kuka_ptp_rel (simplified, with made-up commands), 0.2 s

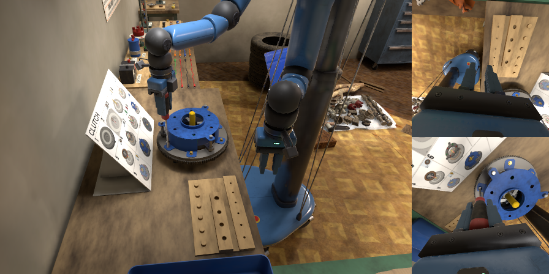R joints -45 45 51 0 -96 -107, 507 209 242, 0 0 -100, -48 -88 0, 30. L joints 61 -9 122 0 -112 -159, 222 472 202, 1 2 -100, 99 -14 1, 24. Torso joints 836. Base. Camera 458 990 742, -9 -78 -63, -99 10 1

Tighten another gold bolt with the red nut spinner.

R: PTP_REL {A1 0.04, A2 0.04, A3 -0.28, A4 0.12, A5 0.25, A6 25.18}
R: GRIP(0.0)
